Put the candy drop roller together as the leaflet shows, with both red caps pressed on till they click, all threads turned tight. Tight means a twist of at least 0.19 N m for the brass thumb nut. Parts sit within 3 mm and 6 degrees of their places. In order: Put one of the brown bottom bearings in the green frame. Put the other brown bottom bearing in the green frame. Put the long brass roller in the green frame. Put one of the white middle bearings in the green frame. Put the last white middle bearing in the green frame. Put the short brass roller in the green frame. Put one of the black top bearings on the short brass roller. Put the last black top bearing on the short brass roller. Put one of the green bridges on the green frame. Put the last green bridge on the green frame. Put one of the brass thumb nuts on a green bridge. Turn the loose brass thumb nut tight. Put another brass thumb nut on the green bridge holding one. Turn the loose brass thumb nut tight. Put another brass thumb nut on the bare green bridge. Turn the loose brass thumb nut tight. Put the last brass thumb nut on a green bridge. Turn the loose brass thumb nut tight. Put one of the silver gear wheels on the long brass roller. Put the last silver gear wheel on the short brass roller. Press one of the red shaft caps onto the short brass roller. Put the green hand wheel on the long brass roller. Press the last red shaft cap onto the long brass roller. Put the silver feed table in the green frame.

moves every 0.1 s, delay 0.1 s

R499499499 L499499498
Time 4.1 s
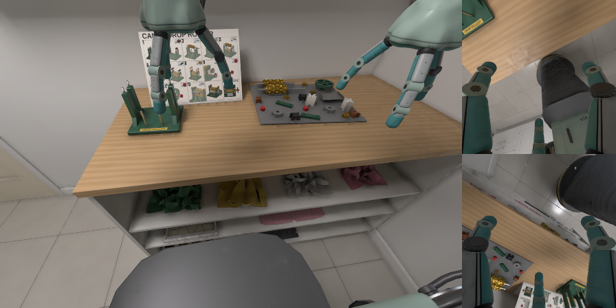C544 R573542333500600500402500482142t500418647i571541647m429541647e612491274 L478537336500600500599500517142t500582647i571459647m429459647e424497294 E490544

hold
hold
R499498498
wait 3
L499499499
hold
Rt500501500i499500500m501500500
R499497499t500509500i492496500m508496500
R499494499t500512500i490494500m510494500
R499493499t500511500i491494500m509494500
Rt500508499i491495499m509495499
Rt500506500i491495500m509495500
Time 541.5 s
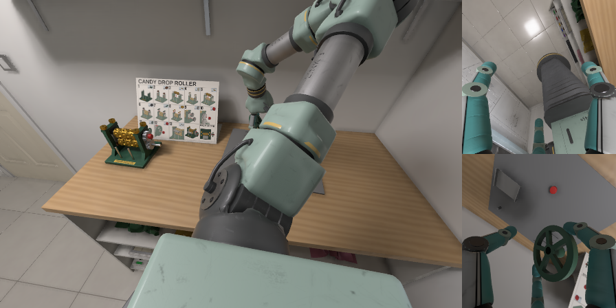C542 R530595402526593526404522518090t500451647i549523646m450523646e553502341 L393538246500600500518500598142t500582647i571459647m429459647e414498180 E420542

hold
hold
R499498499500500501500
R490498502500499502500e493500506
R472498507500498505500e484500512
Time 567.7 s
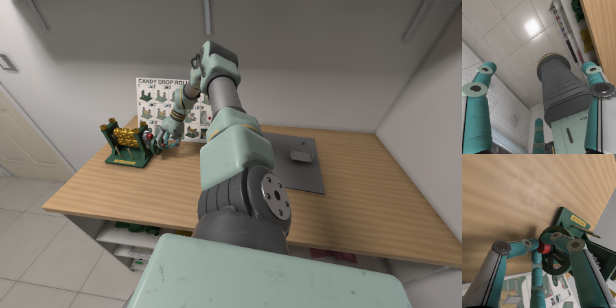C542 R426628405451586483414456527012t500491642i516504646m484504646e491535372 L394538245500600500518500598142t500582647i571459647m429459647e415497180 E420542

R495497499
R494497500
R494497500
R494497500
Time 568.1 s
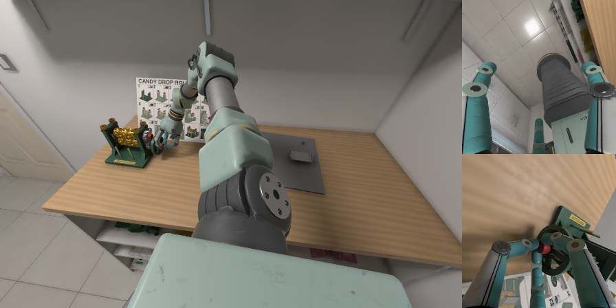C542 R424628406452586483414457527012t500491642i516504646m484504646e489535372 L394538245500600500518500598142t500582647i571459647m429459647e415497180 E420542

R494498499
R495498499
R494497499
R493497500
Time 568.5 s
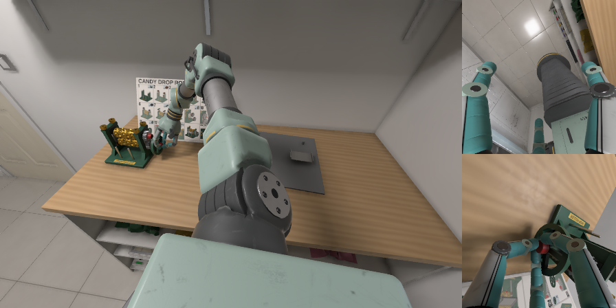C542 R422628406452586483414458527012t500491642i516502645m484502645e486536371 L394538245500600500518500598142t500582647i571459647m429459647e415497180 E420542

R492497500
R491498500i488501496m512501496
Rm512502496
Ri487503496m511503496
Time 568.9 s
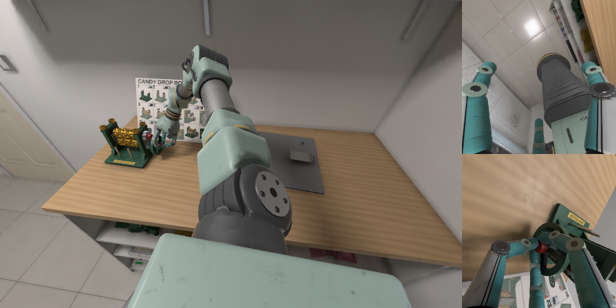C542 R420628407452586483414458527012t500489643i516500645m484500644e484536371 L394538245500600500518500598142t500582647i571459647m429459647e414497180 E420542

Rt500502499i487504496m511504497
hold
Rt500503499
Ri487505496
R492497499t500501500i487502496m512503496
R491497499
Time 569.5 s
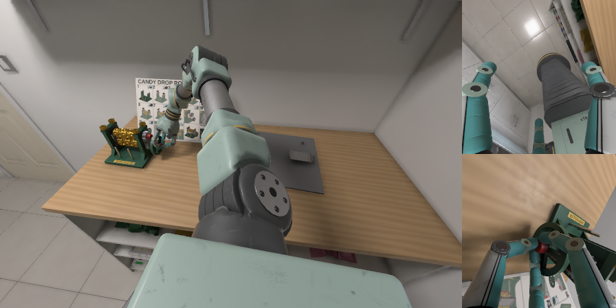C542 R420628407452586483414458527012t500489643i516500644m484500644e483537371 L393538246500600500518500598142t500582647i571459647m429459647e414498181 E420542

R490497499
hold
hold
hold
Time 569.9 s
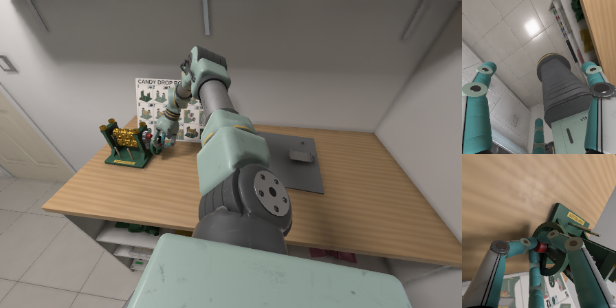C542 R419628407452586483414458527014t500488644i516498644m484498644e483537371 L393538246500600500518500598142t500582647i571459647m429459647e413498181 E420542

R490498499
R488497499
R487497499500499500500
R486497498
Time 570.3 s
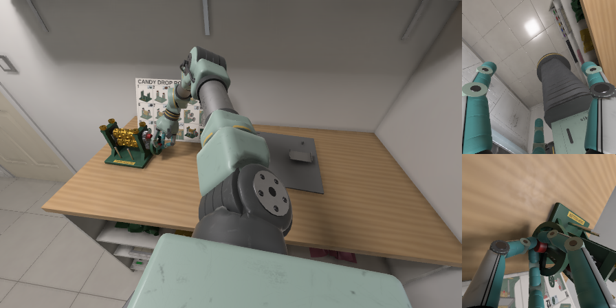C542 R419628407452586483414458527014t500487644i517497644m485497643e482537371 L393538246500600500518500598142t500582647i571459647m429459647e413498181 E420542

R484497498
R483497498
R482497499
R482497498
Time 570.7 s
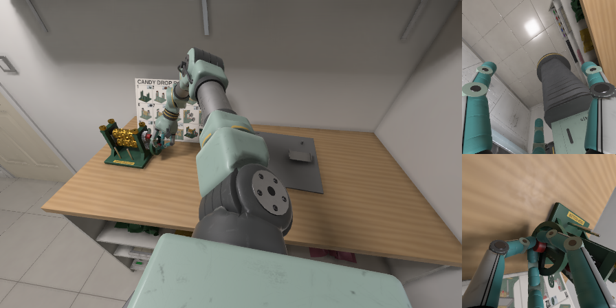C542 R418628408453587483413458527016t500486644i517495644m485495643e480538371 L393537246500600500518500598142t500582647i571459647m429459647e413498181 E420542

R482497498
hold
hold
R483497498t500511495i481505493m517505494
R483496498t500515493i477502489m522502490
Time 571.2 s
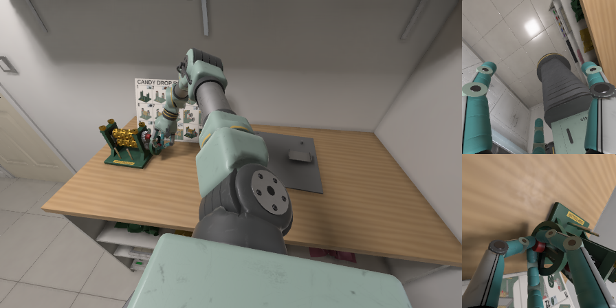C542 R417628408453587483413458527017t500485645i516494643m485494643e479538371 L393537246500600500518500598142t500582647i571459647m429459647e412498181 E420542

R483495498t500515492i476502488
R483494498m522502490
R483493498i477502489
hold
hold
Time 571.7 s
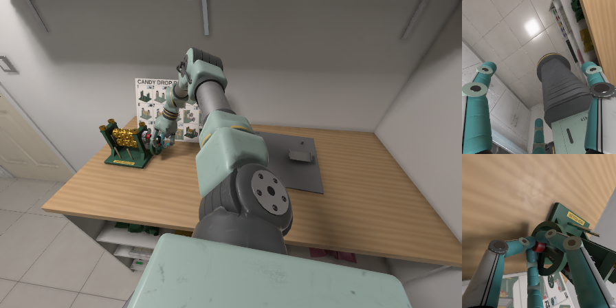C542 R418628407454587482413459527016t500485644i516494643m485493642e480538371 L393537246500600500518500598142t500582647i571459647m429459647e413498181 E420542

hold
R485494497
R486494497
R487494497
R488494497
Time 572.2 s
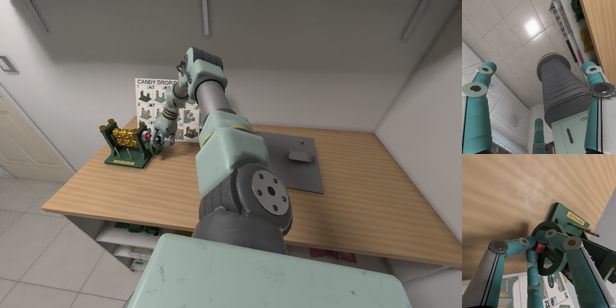C542 R418628407454587483413459527016t500485644i516494643m485493642e480537371 L393537245500600500518500598142t500582647i571459647m429459647e413498181 E420542

R489494497
R490493497
R491493497
R492494496
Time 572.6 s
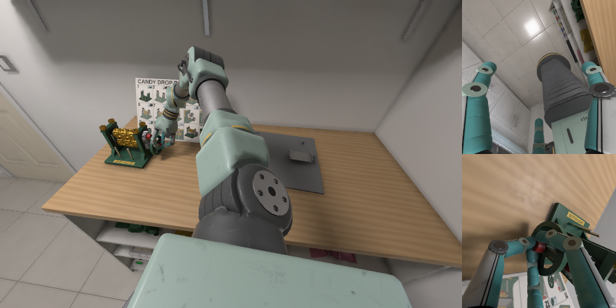C542 R419628407454587483413459527016t500486644i516494643m485494643e481537371 L393537245500600500518500598142t500582647i571459647m429459647e413498180 E420542

hold
hold
hold
R492493497
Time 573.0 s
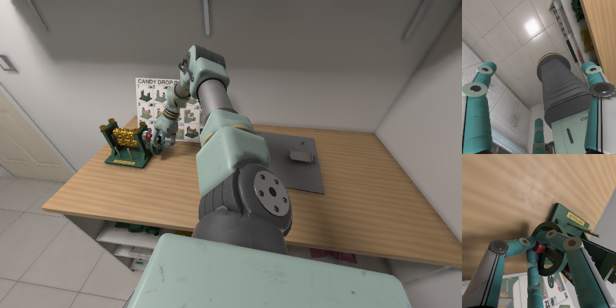C542 R419628407453587483413459527015t500486644i515495643m484494643e482536370 L393538245500600500518500598142t500582647i571459647m429459647e414498180 E420542

R492492497
R493491497
R493490497
R493489497
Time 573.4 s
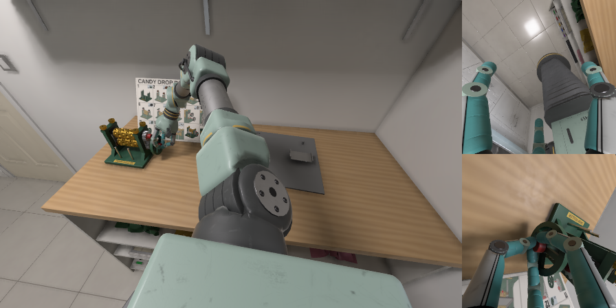C542 R419628407454587483413459527015t500486644i515496643m484495643e482536370 L393538245500600500518500598142t500582647i571459647m429459647e414498180 E420542

R493489497
hold
hold
hold
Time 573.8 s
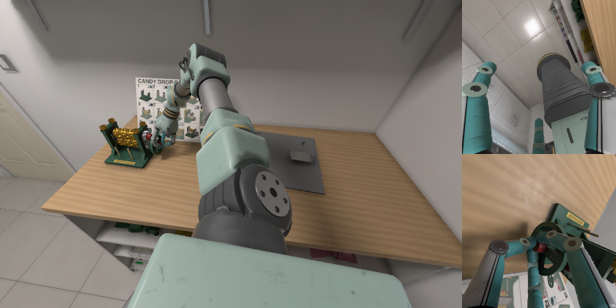C542 R420627406454587482413459527015t500487644i515496643m484495643e483535370 L393538245500600500517500598142t500582647i571459647m429459647e414497179 E420542

R498493496
R503496495t500512494i479501490m521502490
R507498495
R510498495t500508497i487497493m514496493
Rt500501500i495498498m506498498
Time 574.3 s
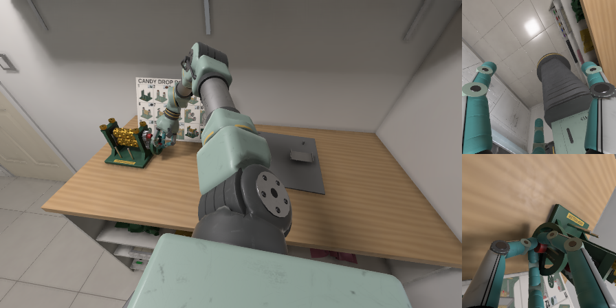C542 R421628406453587483413458527012t500490643i514499644m483498644e485535370 L394538245500600500518500598142t500582647i571459647m429459647e415497179 E420542

R507497496t500495501i502497499m501497499
Rt500493501i503498499m500498498
Rt500493501i504500500m499499498
Rt500494501i505502501m498502500
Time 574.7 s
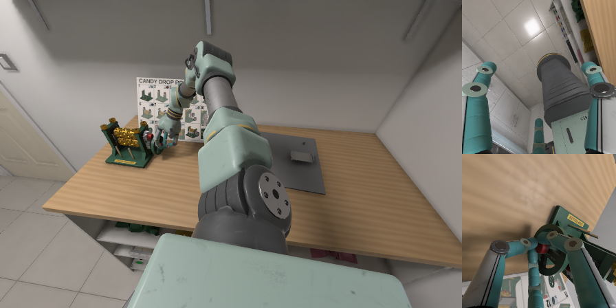C542 R423628405453586483413458527015t500487643i515497643m482497645e488534371 L394538245500600500518500598142t500582647i571459647m429459647e415497180 E420542

Rt500491502i507510502m494510502
Rt500492502i506512502m495513502
Rt500493502i504512502m496512502
Rm498508501
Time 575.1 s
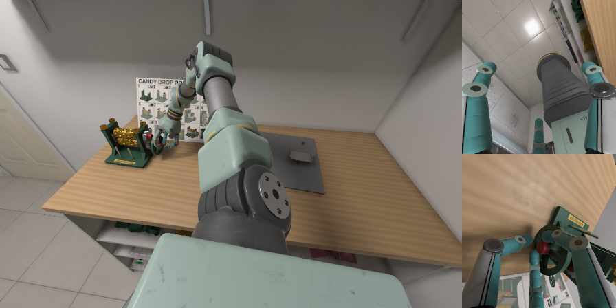C542 R423628405453586482413458527031t500477645i522507645m478507645e488535371 L394538245500600500518500598142t500582647i571459647m429459647e415497180 E420542

R503498498i501504501
R509498497t500499501i501504501m499505501
R516497496i501504501
R522493495
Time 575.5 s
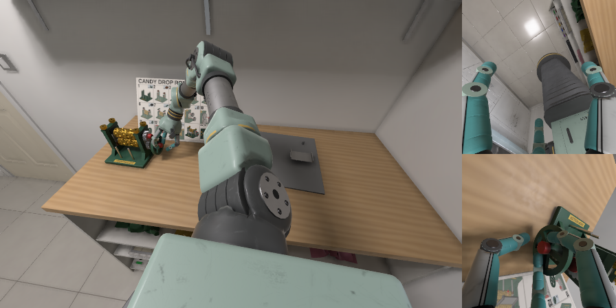C542 R424628405452586483413458527037t500474646i523513646m477513646e489534371 L394538245500600500518500598142t500582647i571459647m429459647e415497180 E420542

R523486494t500499500i500501500m500501500
R518472495i500499500m500499500
R512459496i500499500
R507449497
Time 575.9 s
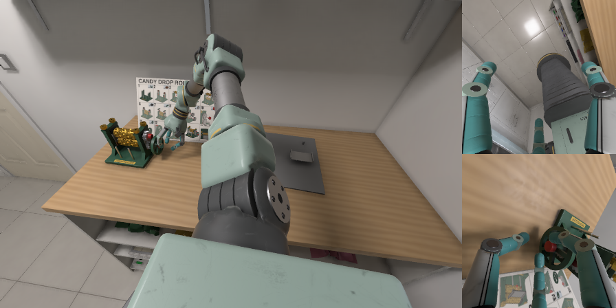C542 R430625404452586483414458527039t500473647i524514647m476514647e494530371 L394538245500600500518500598142t500582647i571459647m429459647e415497180 E420542

R506445497
R505445497
R505446497
R505453498
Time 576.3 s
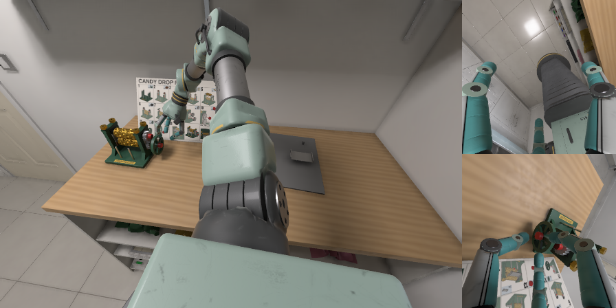C542 R432608404452586483413458527039t500473647i524513647m476513647e497518367 L394538245500600500518500598142t500582647i571459647m429459647e415497180 E420542

R504463498
R503477498
hold
hold
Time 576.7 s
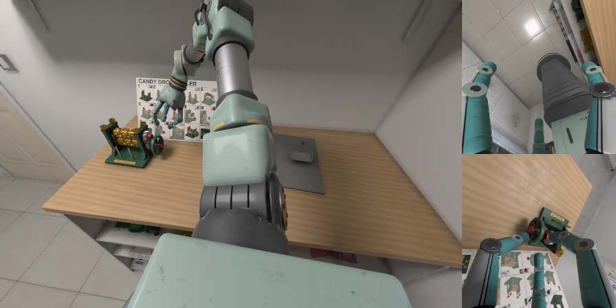C542 R433596404453586483413458527038t500473647i524513647m476513647e498510364 L394538245500600500518500598142t500582647i571459647m429459647e415497180 E420542

R501497499
hold
hold
R508499498501498500500t500492500i507504500m493504500
R516501498503496500500t500483500i514509500m486509500
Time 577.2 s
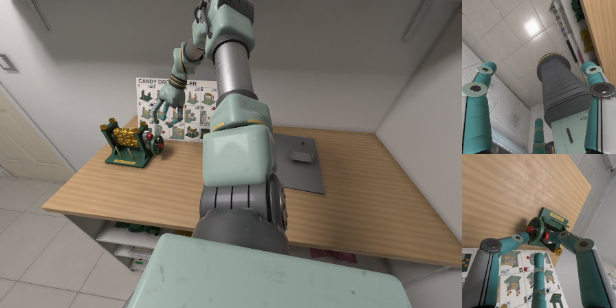C542 R433595404453586482413458527038t500473647i524513647m476513647e498510363 L394538245500600500518500598142t500582647i571459647m429459647e415497180 E420542

R531504499505492499500t500477500i521512500m479512500
R545507499508488498500t500474500i524514500m477514500
R558510500510484497500t500475500i524514500m476514500
R566512499511482497500t500481499i518510499m482510499
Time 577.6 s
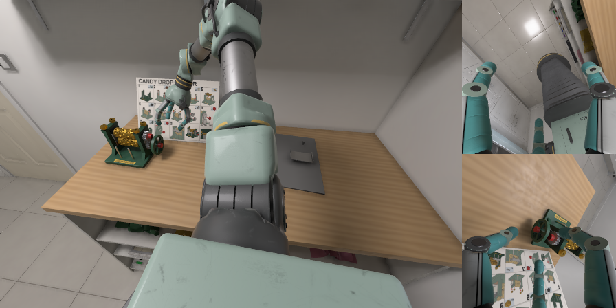C542 R440596404454587483411457519084t500449647i543525647m457525647e503509363 L394538245500600500518500598142t500582647i571459647m429459647e415497180 E420542

R570513500511481496500
R571513500511481496500
R571512500511480496500t500498500m498501500
R571512499510480496500
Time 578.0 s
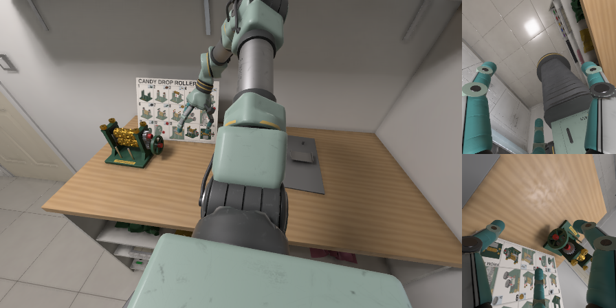C542 R462601405461591486409460495122t500431646i560534646m440534646e515508362 L394538245500600500518500598142t500582647i571459647m429459647e415497180 E420542

R571512499510480495500
R571513500510480495500
R571513500509479495500
R570513500509479495500
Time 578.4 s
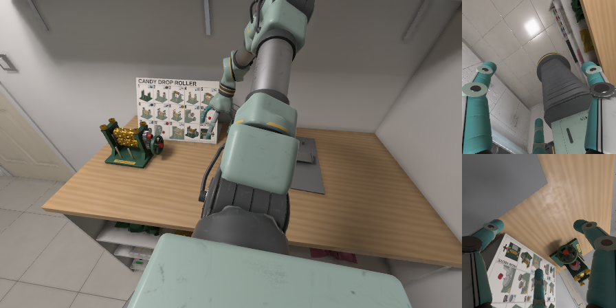C542 R484605405467594488411465471124t500429646i560535646m439535647e526507359 L394538245500600500518500598142t500582647i571459647m429459647e414497180 E420542

R570512500508479494500
R570512500508479494500e529509494
R571512500508479494500
R571513500507479495500
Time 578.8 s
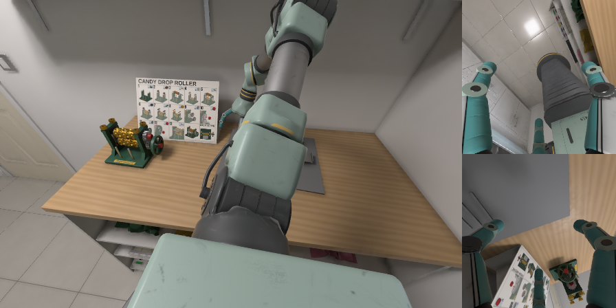C542 R507610406475596491419474447124t500429646i560535646m439535647e535509357 L394538245500600500518500598142t500582647i571459647m429459647e414497180 E420542

R571513500507479494500
R571513500506479494500
R570513500506479494500
R570513500506479494500
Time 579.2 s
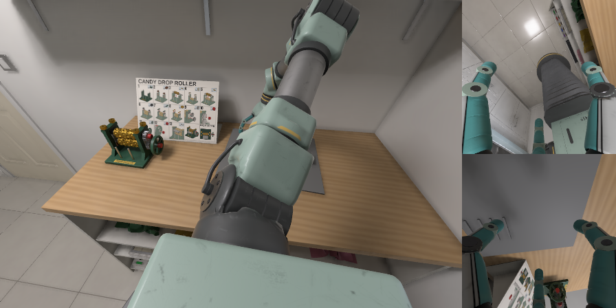C542 R529615407482598493433483428124t500429646i560535646m439535647e545513355 L393538245500600500518500598142t500582647i571459647m429459647e414498180 E420542

R571513500506479494500
R571513500505479493500
R571513500504478493500
R569512500504479493500
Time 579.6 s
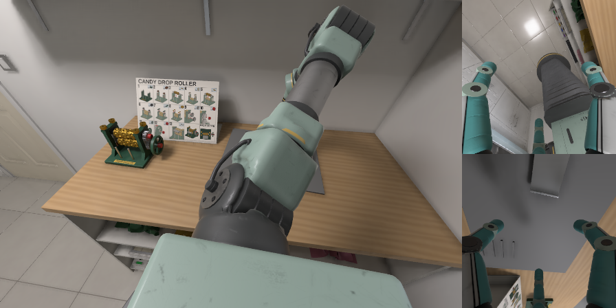C542 R552620407489599496451492413124t500429646i560535646m439535647e553519353 L393538245500600500518500598142t500582647i571459647m429459647e414498180 E420542

R564511500503480494500
R557510499503483494500
R542507499502487495500
R528505499502491496500
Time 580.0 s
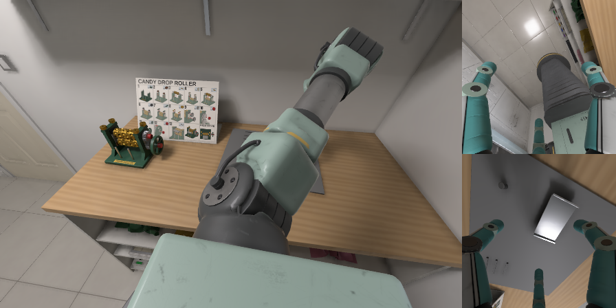C542 R573624408497600498471497404124t500429646i560535646m439535647e560527351 L393538245500600500518500598142t500582647i571459647m429459647e414498180 E420542

R515501499501495498500
hold
hold
hold
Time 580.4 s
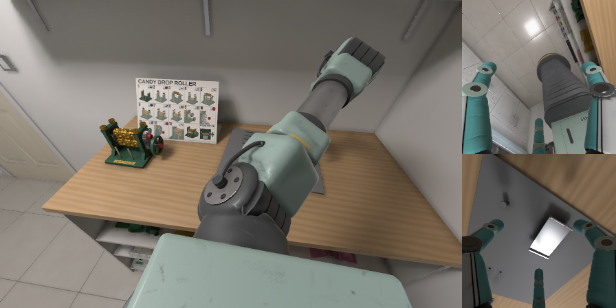C542 R581625408500600500479500402124t500429646i560535646m439535647e562530350 L393538245500600500518500598142t500582647i571459647m429459647e414498180 E420542

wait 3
R499507499
R498514499501501500500
R497521499
R498521499
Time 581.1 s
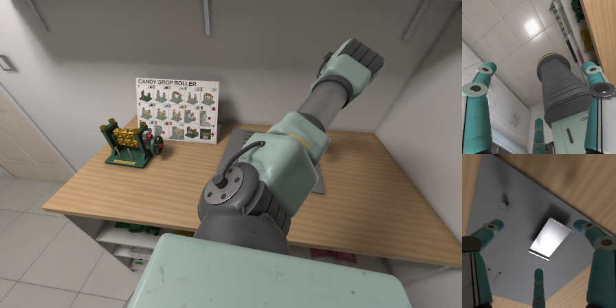C542 R580627408500600500479500402124t500429646i560535646m439535647e562531351 L393538245500600500518500598142t500582647i571459647m429459647e414498180 E420542

R500520499
R501517499t500506500i496498500m504498500
R501513498t500514500i489494500m510494500
R500508498i489494500m510494500
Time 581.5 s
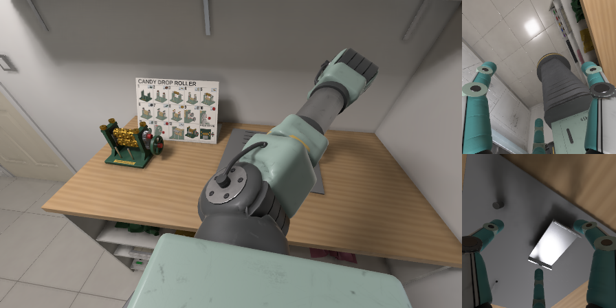C542 R580634408500600500478500402123t500431646i560534646m440535647e562535352 L393538245500600500518500598142t500582647i571459647m429459647e414498180 E420542

R500504498i495497500m510494500
Rt500503500i500501500m499501500
R501500499t500503500
Rt500494501i493497501m506498501
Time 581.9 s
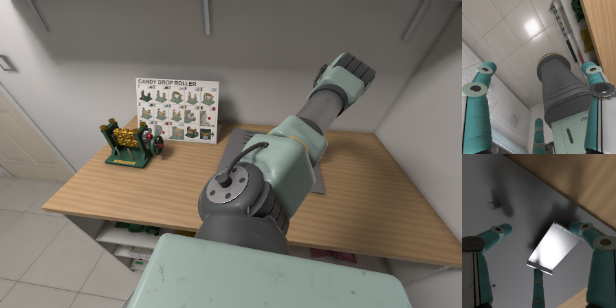C542 R580636408500600500478500402105t500443646i555530646m446530646e562537352 L393538245500600500518500598142t500582647i571459647m429459647e414498180 E420542

Rt500497501i488494501m512494501
Rt500502501i483491500m517491500
Rt500506500i483492500
Rm516493500
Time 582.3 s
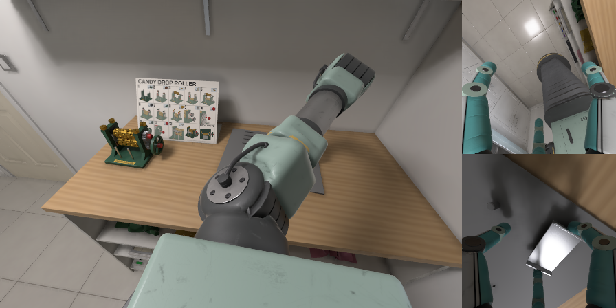C542 R580637408500600500478500402104t500441647i553528646m446528647e562537352 L393538245500600500518500598142t500582647i571459647m429459647e414498180 E420542

hold
hold
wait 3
R501497500t500497500i488497500m512497500
R501496500t500499500i485495500m515495500
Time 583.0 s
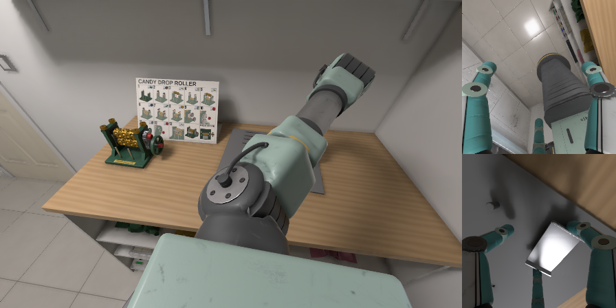C542 R580637408500600500478500402100t500446647i553527646m446527647e563537353 L393538245500600500518500598142t500582647i571459647m429459647e414498181 E420542

Rt500501500i484495500m516495500
Rt500502500i484495500
Ri484495500
hold
hold
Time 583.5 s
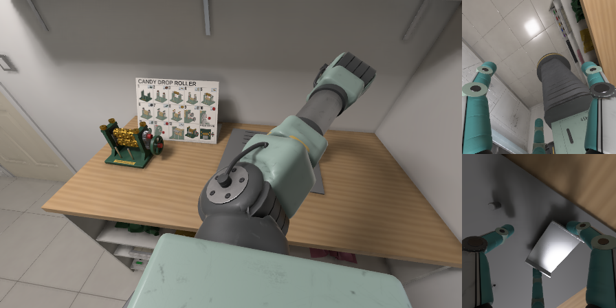C542 R580636408500600500478500402100t500446647i553526646m446527647e562537352 L393538245500600500518500598142t500582647i571459647m429459647e414498180 E420542

hold
R500494499
R500491499
R500487499
R500486499
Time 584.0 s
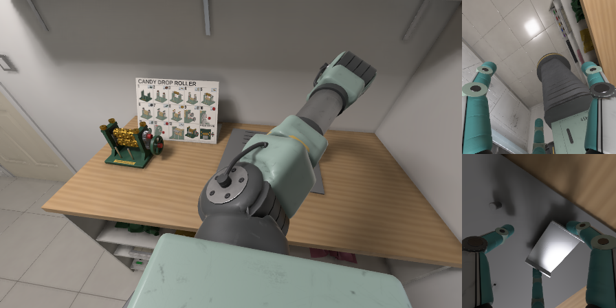C542 R580635408500600500478500402099t500446647i553526647m446526647e562536352 L393538245500600500518500598142t500582647i571459647m429459647e414498180 E420542

R501485499
R501484498
R501477498
R501470498
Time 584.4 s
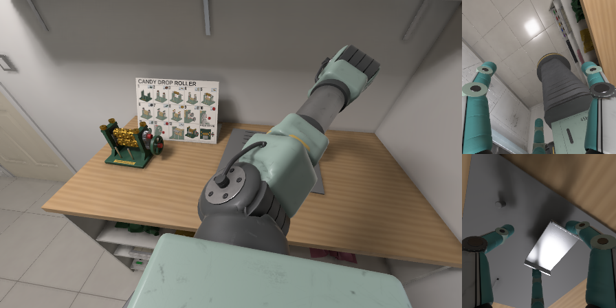C542 R580631408500600501478501402099t500446647i553525647m446526647e562533351 L393538245500600500518500598142t500582647i571459647m429459647e414498180 E420542

R500467499
R500469498e499484495
R500479498e499491498
R501488499e500497498
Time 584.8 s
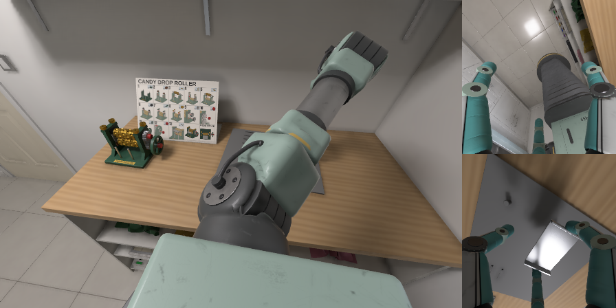C542 R580622408500600501478501402099t500446647i553525647m446526647e561526350 L393538245500600500518500598142t500582647i571459647m429459647e414498180 E420542

Re499501501
R501498500500500500500
hold
R500498498
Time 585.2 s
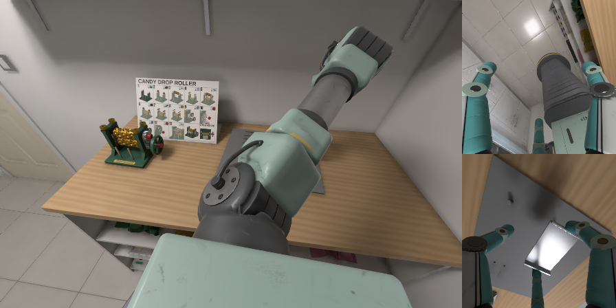C542 R580619408500600501478500402099t500446647i553525647m446526647e562525349 L393538245500600500518500598142t500582647i571459647m429459647e414498180 E420542

hold
R500498498
hold
hold
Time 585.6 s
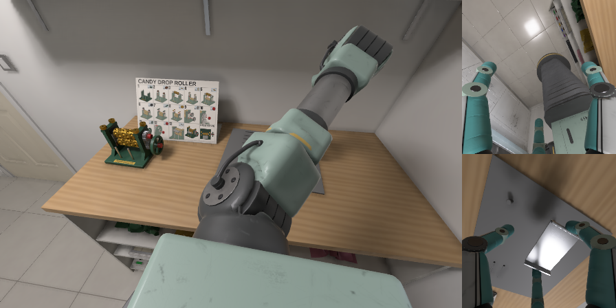C542 R580619408500600500478500402099t500446647i553525647m446526647e562525349 L393538245500600500518500598142t500582647i571459647m429459647e414498180 E420542

B502500500
B510501500
B522502500
B535502500
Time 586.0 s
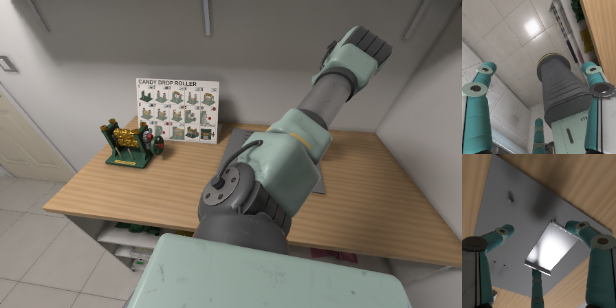C542 R579620408499600500478500402099t500446647i553525647m446526647e559525349 L393537245500600500518500598142t500582647i571459647m429459647e411498180 E420542

B545503500
B553503500
B558504500
B561504500
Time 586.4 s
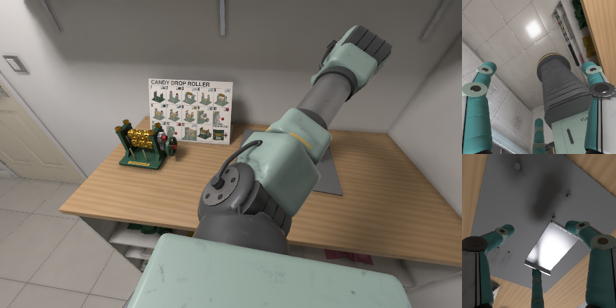C542 R579619408500600500478500402099t500446647i553525647m446526647e564525349 L393538245500600500517500598142t500582647i571459647m429459647e416498180 E420542

B560504500
B557503500
B550503500
B542503500
